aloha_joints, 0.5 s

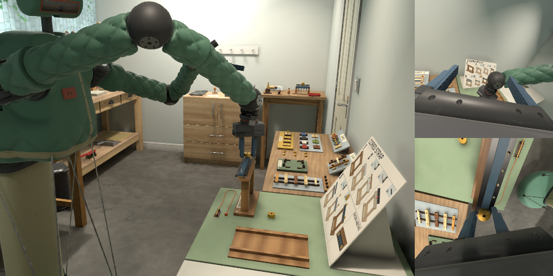R joints 111 10 -127 88 -65 59 127, 812 75 169, 0 0 -100, -89 -46 0, 34. L joints 43 62 -28 135 37 -43 -128, 719 244 477, 87 -49 -7, -47 -87 16, 110. Torso joints 761. Base. Camera 960 -1217 597, -22 94 -27, 97 23 1
[0.749, 1.087, -0.497, 2.355, 0.654, -0.751, -2.234, 1.00, 1.940, 0.178, -2.224, 1.542, -1.137, 1.037, 2.214, 0.31, 0.761, 0.000, 0.000, 0.000]

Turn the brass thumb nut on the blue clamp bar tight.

[0.746, 1.089, -0.495, 2.356, 0.655, -0.747, -2.232, 1.00, 1.850, 0.234, -2.088, 1.542, -1.270, 1.145, 1.123, 0.31, 0.761, 0.000, 0.000, 0.000]
